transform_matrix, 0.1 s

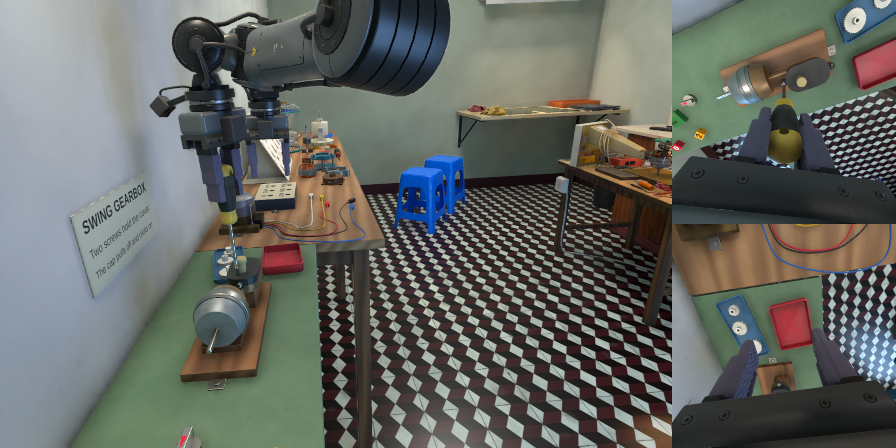R 270 -204 207, 1 0 -100, -100 -9 -1, 62. L 297 83 242, -1 0 -100, -46 -89 0, 30. Base. Camera 120 704 409, 1 -94 -35, -100 1 -4
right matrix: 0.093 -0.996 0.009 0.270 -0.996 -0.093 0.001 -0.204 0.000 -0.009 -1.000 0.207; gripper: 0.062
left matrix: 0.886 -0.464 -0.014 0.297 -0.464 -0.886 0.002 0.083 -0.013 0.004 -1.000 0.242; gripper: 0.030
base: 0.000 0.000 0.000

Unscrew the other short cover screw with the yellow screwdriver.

left matrix: 0.847 -0.531 -0.014 0.311 -0.531 -0.847 0.003 0.069 -0.014 0.004 -1.000 0.247; gripper: 0.000
